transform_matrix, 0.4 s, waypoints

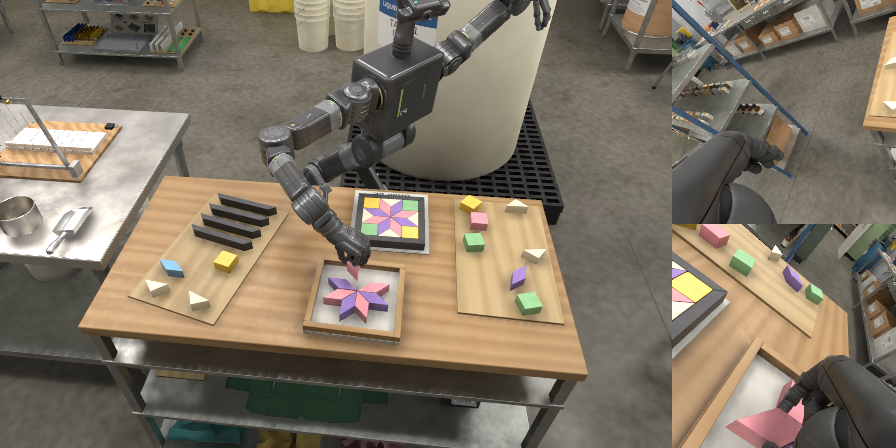R 415 -585 98, 0 0 -100, 79 62 0, 17, tips 16 25 124, 15 69 125, 6 45 63, -10 43 56, -22 42 51. L 265 288 452, 0 0 -100, -100 0 0, 96, tips 15 12 123, 21 -106 124, 4 -106 125, -13 -107 122, -28 -104 102. Base. Camera 1071 -1228 1100, -54 48 -69, 67 74 -1
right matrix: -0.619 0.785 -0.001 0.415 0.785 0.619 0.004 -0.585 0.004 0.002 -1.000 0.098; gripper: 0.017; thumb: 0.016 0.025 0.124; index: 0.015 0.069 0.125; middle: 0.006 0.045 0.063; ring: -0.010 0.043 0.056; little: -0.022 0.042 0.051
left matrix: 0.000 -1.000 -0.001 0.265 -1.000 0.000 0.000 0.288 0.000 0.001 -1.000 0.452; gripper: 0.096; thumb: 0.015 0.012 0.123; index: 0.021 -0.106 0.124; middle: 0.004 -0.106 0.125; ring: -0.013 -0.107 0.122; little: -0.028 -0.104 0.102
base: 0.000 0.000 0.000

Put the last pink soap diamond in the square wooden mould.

right matrix: -0.620 0.784 -0.007 0.412 0.784 0.620 -0.001 -0.592 0.003 -0.006 -1.000 0.089; gripper: 0.002; thumb: 0.017 0.036 0.121; index: 0.017 0.058 0.122; middle: 0.006 0.044 0.064
left matrix: 0.000 -1.000 -0.002 0.265 -1.000 0.000 0.000 0.289 0.000 0.002 -1.000 0.451
base: 0.000 0.000 0.001
